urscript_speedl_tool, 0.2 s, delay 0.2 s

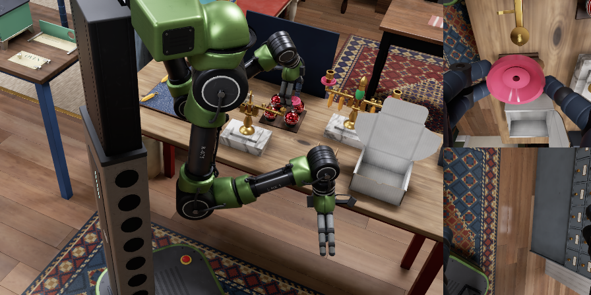R 342 1062 829, 10 77 -63, -20 -60 -77, 126, tips 0 -75 146, 12 74 147, -12 74 147. L 294 968 1366, 14 99 -9, 56 0 83, 48, tips 0 32 145, 12 -32 146, -12 -32 147. Base. Camera 1221, 3 66 75, 100 -5 0

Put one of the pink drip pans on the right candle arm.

speedl(in_tool([0.000, 0.000, 0.000, 0.00, 0.00, 0.00]), a=5) # right
rq_move(0) # right
set_thumb([0.000, 0.000, 0.000]) # right
set_index([0.000, 0.000, 0.000]) # right
set_middle([0.000, 0.000, 0.000]) # right
speedl(in_tool([0.038, 0.002, -0.005, 0.00, 0.00, 0.00]), a=5) # left
rq_move(189) # left
set_thumb([0.000, 0.000, 0.000]) # left
set_index([0.000, 0.000, 0.000]) # left
set_middle([0.000, 0.000, 0.000]) # left
set_base([0.000, 0.000, 0.00])
